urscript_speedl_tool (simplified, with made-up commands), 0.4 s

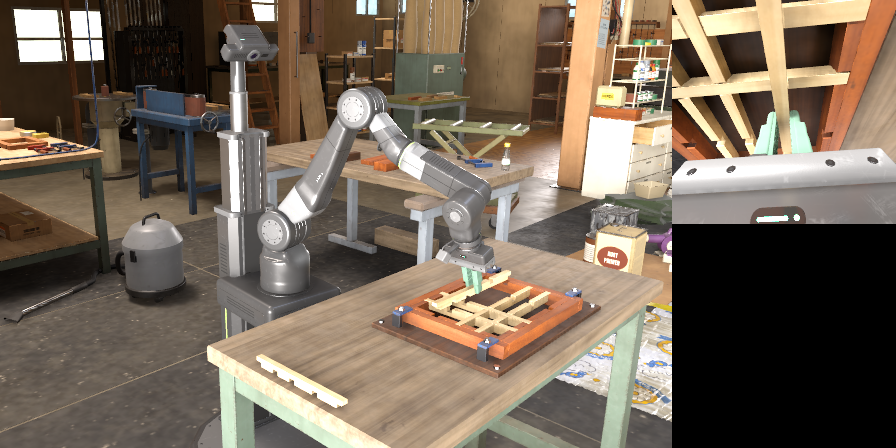R 345 600 1510, 23 94 24, -72 0 70, 13. Base. Camera 670, 0 28 96, 100 -1 0

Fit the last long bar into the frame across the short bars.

speedl(in_tool([0.002, 0.000, 0.008, 0.00, 0.00, 0.00]), a=5)
rq_move(255)
set_base([0.000, 0.000, 0.000])
